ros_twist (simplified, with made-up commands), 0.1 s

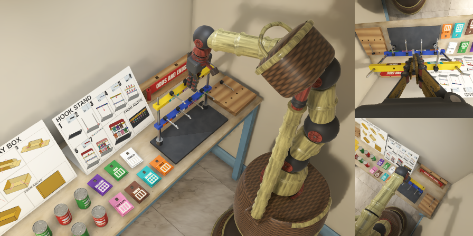R 474 165 321, 15 2 -99, -21 98 -1, 5. Base. Camera -422 840 1481, 52 -35 -78, -54 -84 1

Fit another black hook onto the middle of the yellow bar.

twist: {linear: {x: 0.013, y: 0.001, z: -0.017}, angular: {x: -0.01, y: 0.17, z: 0.02}}
gripper: {position: 0.000}
cmd_vel: {linear: {x: 0.000, y: 0.000}, angular: {z: 0.00}}
